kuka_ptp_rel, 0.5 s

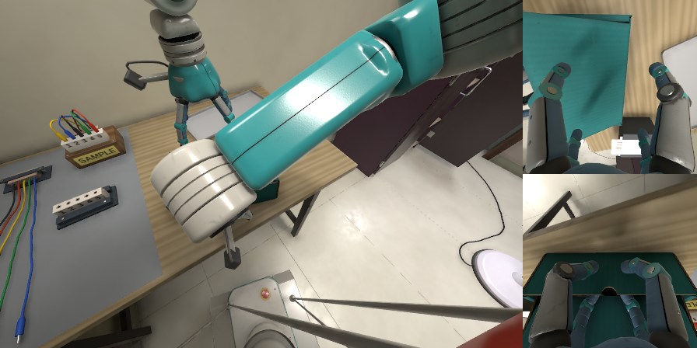R joints 58 10 -99 97 29 -83 70, 332 -4 70, 43 -2 -90, 67 68 31, 45, tips 0 -29 123, 28 0 123, 0 30 123, -30 0 123. L joints 89 11 -105 66 101 -58 -67, 467 -6 164, 1 -2 -100, 73 69 0, 126, tips 0 70 123, 70 0 123, 0 -70 123, -70 0 123. Torso joints 612. Base. Head -17 53. Camera 147 -22 397, 57 -18 -80, -30 -95 0

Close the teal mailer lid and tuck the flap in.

R: PTP_REL {A1 0.38, A2 -0.42, A3 -1.16, A4 1.91, A5 -3.51, A6 -3.05, A7 2.38}
R: GRIP(37.0)
R: SET_thumb({thumb_x 0.0, thumb_y 4.1, thumb_z -1.0})
R: SET_index({index_x -6.6, index_y 0.0, index_z -1.9})
R: SET_middle({middle_x 0.0, middle_y -7.2, middle_z -2.3})
R: SET_ring({ring_x 4.8, ring_y 0.0, ring_z -1.1})
L: PTP_REL {A1 -1.69, A2 -1.23, A3 -1.96, A4 2.95, A5 -3.44, A6 1.99, A7 5.30}
